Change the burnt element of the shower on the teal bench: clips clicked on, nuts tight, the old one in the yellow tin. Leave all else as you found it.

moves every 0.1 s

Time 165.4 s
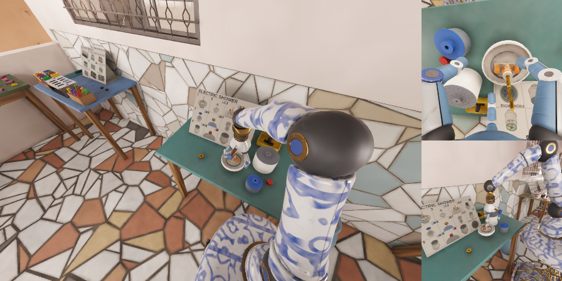C549 R535647353510600500455504589096t500444646i548528646m452528646e539540285

R514506485499485502500
R514507484499485502500
R513507484499485502500
R513507484499485502500
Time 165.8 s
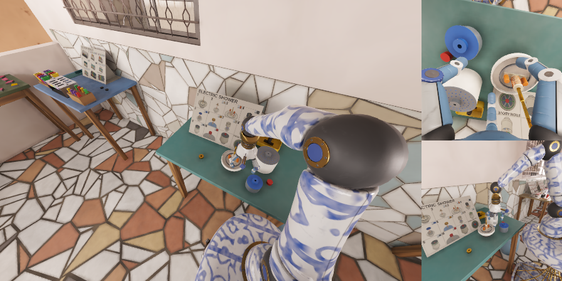C549 R540650346507600501436503576096t500444646i548528646m452528646e543538281

R514506485500485502500
R514507485500485502500
R513506485499485502500
R513507484498485501500
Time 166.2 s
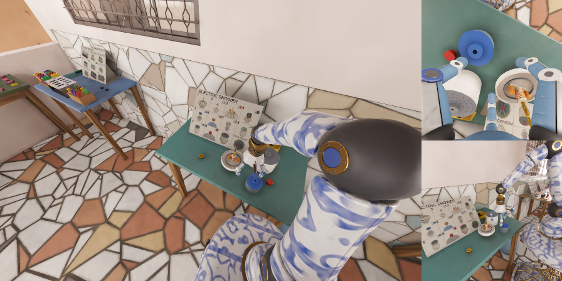C549 R546653339503600502420501560096t500444646i548528646m452528646e545537277

R513507484499485501500
R513506485499485502500
R513506486499486502500
R512506487498488501500
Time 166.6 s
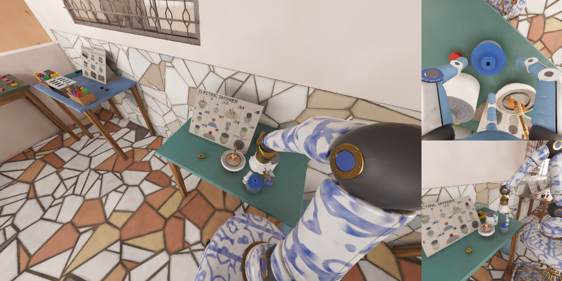C549 R551656332500600501409500540096t500444646i548528646m452528646e548536274

R507503492499493500500
R502501498500497500500
R500500500
hold
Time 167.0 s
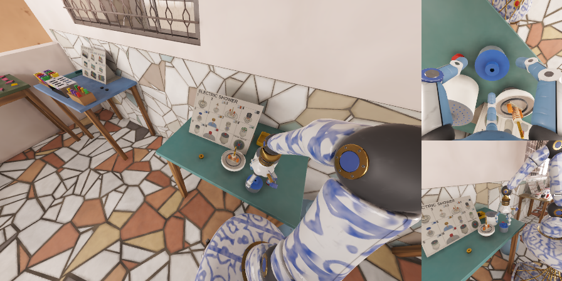C549 R553657330500600500406500534096t500444646i548528646m452528646e548536274

R500500500
R500506500
R500513500
R500519499
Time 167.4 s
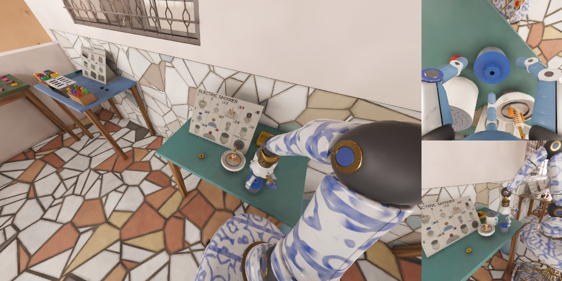C549 R553661330500600500406500534096t500444646i548528646m452528646e549537276

R500523499
R500521499
R499516500
R499508500500500500500
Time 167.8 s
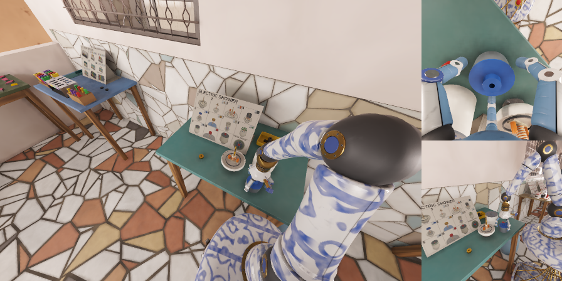C549 R553669330500600500406500534096t500444646i548528646m452528646e551540283

R500503500
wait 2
Rt500504500i497498500m503498500
Rt500506500i495497500m505497500
hold
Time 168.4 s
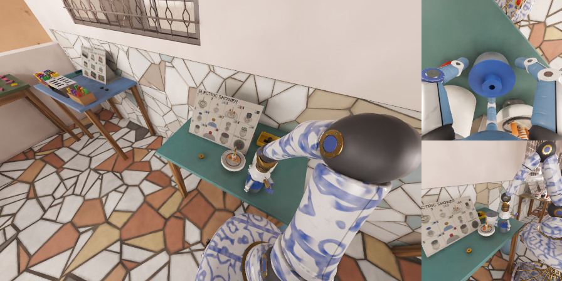C549 R553669330500600500406500534090t500447646i546527646m454527646e551540283

Rt500504500i495497500m505497500
Rt500504500i496497500m505497500
Rt500504500i496497500m505497500
Rt500505500i496497500m504498500
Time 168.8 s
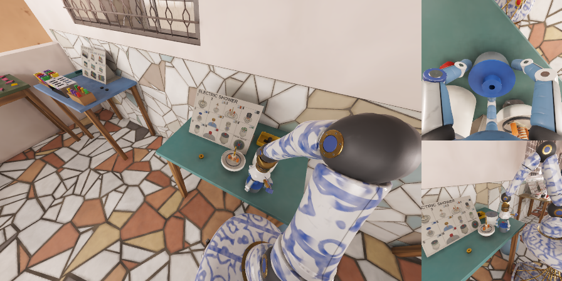C549 R553669330500600500406500534078t500452646i541523646m459523646e551540283

Rt500505500i496498500m504498500
Rt500505500i496498500m501500500
Rt500503500i495498500m505497500
Rt500509499i487493498m513492498
Rt500515497i480488495m521488495
R500499500t500516496i480488494m521488494
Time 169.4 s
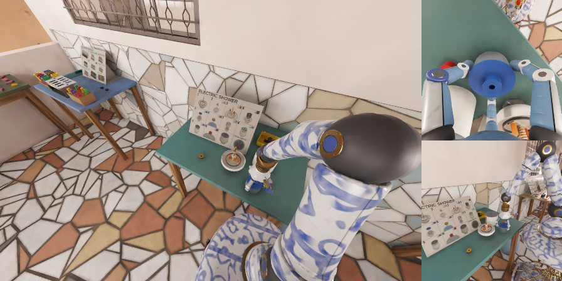C549 R553669330500600500406500534072t500456647i538522647m462522647e551540283

R500494500
R500488500
R500481500
R500475500
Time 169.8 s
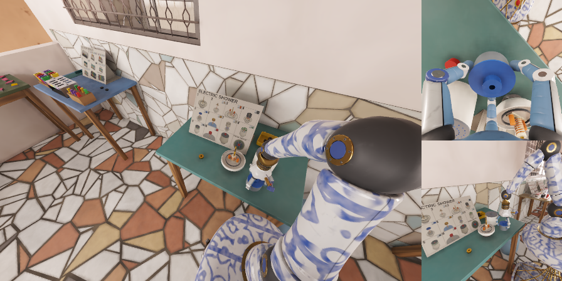C549 R553663330500600500406500534071t500456646i538522646m462522646e550538279

R500465500
R500457500
R497453504
R494452509499499500500
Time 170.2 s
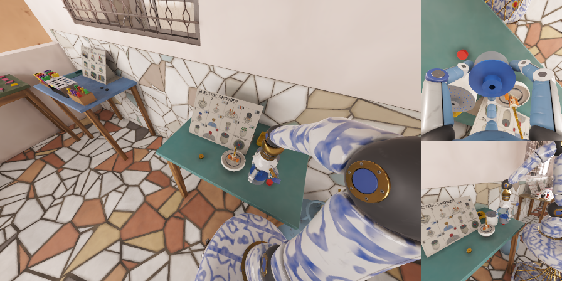C549 R552645331500600501406500534071t500456646i538522646m462522646e546534267

R488454516499495500500
R482459523500490500500
R477466531500487500500
R474473535499486500500
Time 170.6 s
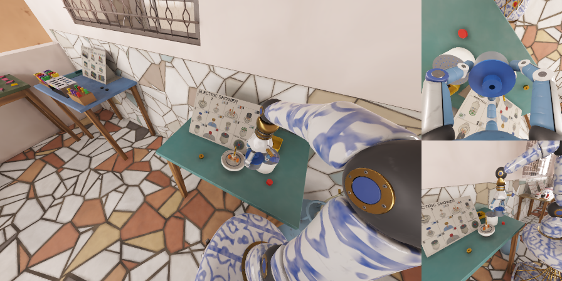C549 R544628342500600500402500520071t500456646i538522646m462522646e545534266

R472478537499485501500
R471481538500485501500
R474487535501487500500
R478496529501489500500
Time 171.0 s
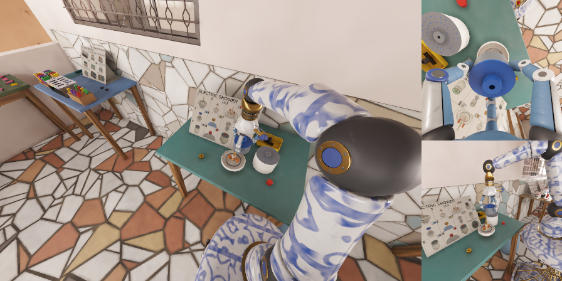C549 R533621357501600500400501499071t500456646i538522646m462522646e545538278

R485505520501491501500
R492512511501494501500
R497509504501497500500
hold
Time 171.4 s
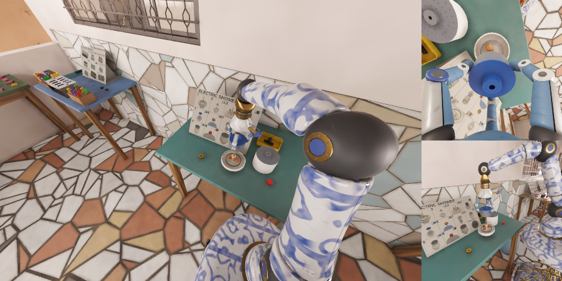C549 R530625362500600500400500491071t500456646i538522646m462522646e545540285

hold
hold
R500506500
R500513500
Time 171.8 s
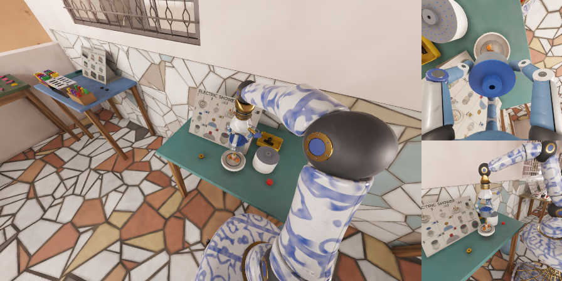C549 R530626362500600500400500492071t500456646i538522646m462522646e545540285

R500519500
R500521500
R500519500
R500515500
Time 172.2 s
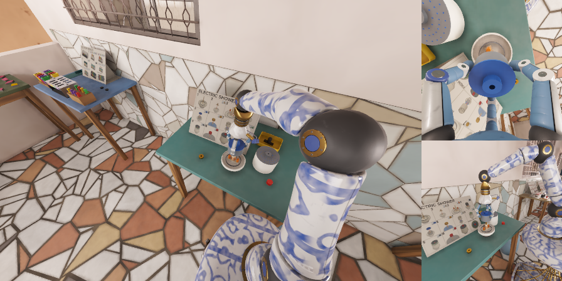C549 R530635362500600500400500492071t500456646i538522646m462522646e545542288

R501511500
R501508500
R500507500
R500507500
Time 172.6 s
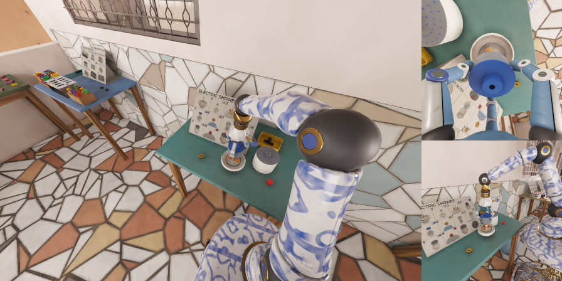C549 R530639362500600500400500492071t500456646i538522646m462522646e545542289

R500508500
R500511499t500515497m521490495
R500516499
R500521499
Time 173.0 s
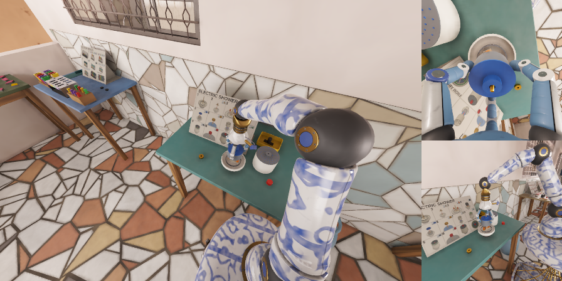C549 R530645362500600500400500492071t500457646i538521646m462522646e545544291

R499523499
R499522499
R500518500
R500513500
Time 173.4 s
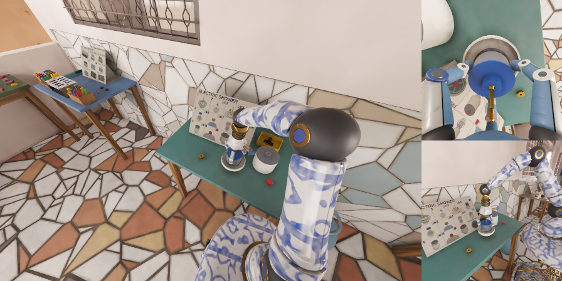C549 R530654361500600500400500492071t500457646i538521646m462522646e546546295

R500508500
R500506499
hold
R500501500i479490494m520489494
hold
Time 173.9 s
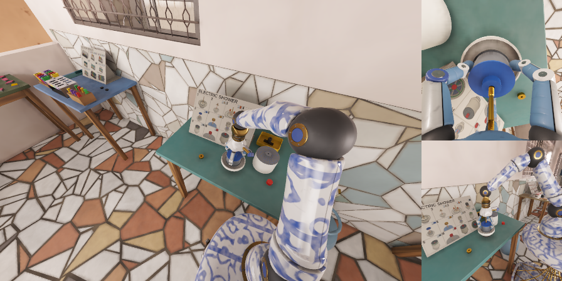C549 R530656361500600500400500492073t500456646i539522646m462522646e546547296

hold
Rt500511498i484492497m515492497
Rt500504499i495497499m505497499
Rt500499500i501500500m499500500
Rt500499500i501501500m499501500
Rt500498500i501501500m499501500
Rt500498500i501501500m498501500
Rt500495500i504503500m495503500
Rt500494500i506504500m494503500
Ri505503500
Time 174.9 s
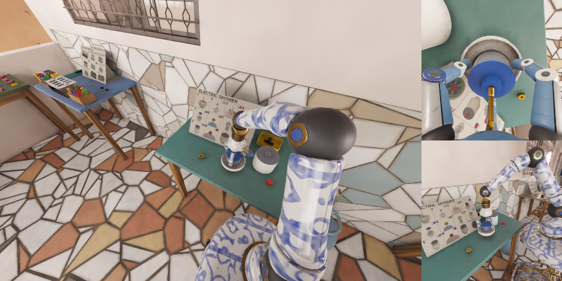C549 R530656361500600500400500492084t500450646i543525646m457525646e546547296

hold
hold
R500499500
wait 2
R500498500
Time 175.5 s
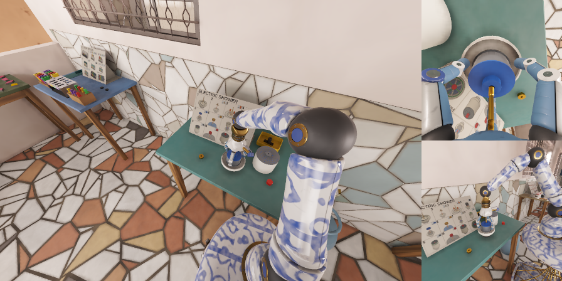C549 R530656361500600500400500492089t500448646i546526646m454526646e546547296

R500494500
R500489500
R500483500
R500479500
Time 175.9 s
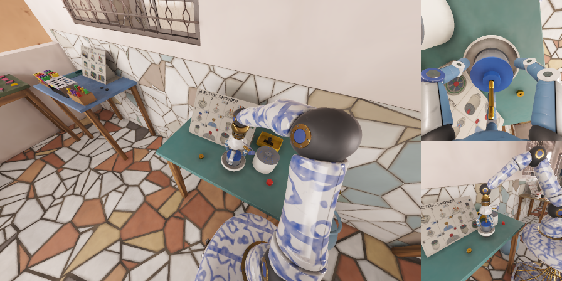C549 R529651361500600500400500492089t500448646i546526646m454526646e546545294

R500481499
R500486500
R501492500
R501497500
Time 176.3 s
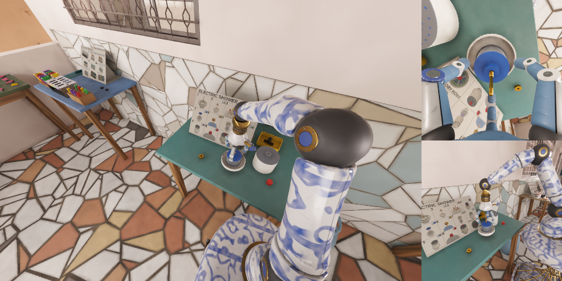C549 R529645361500600501400500492089t500448646i546526646m454526646e546544291

hold
hold
R500492500500497500500t500503500i497498500m503498500
R499483501500495500500t500509500i492496500m508496500
